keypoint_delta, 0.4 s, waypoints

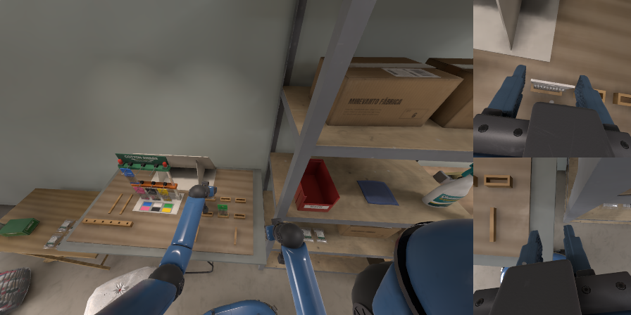R 154 733 315, -7 88 47, 99 -1 15, 31. L -156 777 555, 4 77 64, 100 0 -7, 67. Base. Head -12 44. Camera 1673, 0 69 72, 100 0 0

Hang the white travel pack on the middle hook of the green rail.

R500500500500500501500499501 L500500500460500503540500497 B499500500
